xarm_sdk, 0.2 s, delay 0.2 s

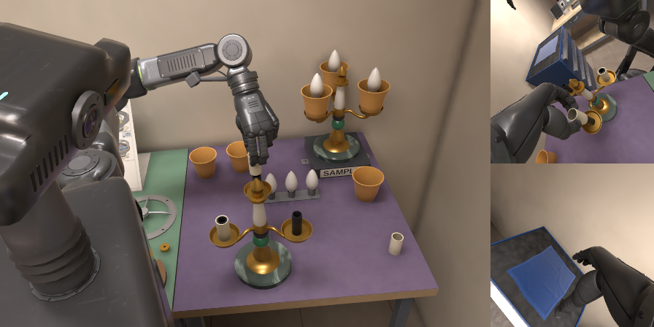R 338 -518 510, 0 0 -100, 100 0 0, 96, tips 15 -12 123, 21 106 124, 4 106 125, -13 107 122, -28 104 102. L 326 357 269, 0 0 -100, 0 100 0, 21, tips 15 -29 124, 24 -64 125, 7 -65 125, -10 -42 57, -22 -41 52. Base. Camera 91 -308 811, 24 74 -62, 93 -37 -8
right.set_servo_cartesian([338.4, -517.8, 510.3, 179.8, -0.1, 90.0])
right.set_gripper_position(850)
right.move_thumb(14.9, -12.0, 123.1)
right.move_index(21.1, 105.6, 124.2)
right.move_middle(3.9, 106.3, 125.3)
right.move_ring(-12.6, 106.7, 121.6)
right.move_little(-28.2, 104.4, 102.2)
left.set_servo_cartesian([326.2, 356.8, 268.9, 179.9, 0.1, 179.8])
left.set_gripper_position(186)
left.move_thumb(15.0, -28.7, 124.3)
left.move_index(23.8, -64.3, 125.3)
left.move_middle(6.5, -65.0, 125.0)
left.move_ring(-10.4, -41.6, 57.5)
left.move_little(-21.7, -40.9, 52.0)
base.move(0.0, 0.0, 0.0)

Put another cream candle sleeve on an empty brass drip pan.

right.set_servo_cartesian([338.1, -517.6, 510.4, 179.7, -0.1, 90.0])
left.set_servo_cartesian([326.8, 355.6, 265.2, 180.2, -0.5, 179.8])
left.set_gripper_position(54)
left.move_thumb(15.1, -34.4, 123.1)
left.move_index(23.4, -62.1, 124.8)
left.move_middle(6.4, -61.4, 123.9)
left.move_ring(-10.6, -41.8, 57.4)
left.move_little(-21.0, -40.1, 52.5)
base.move(0.1, 0.0, 0.0)
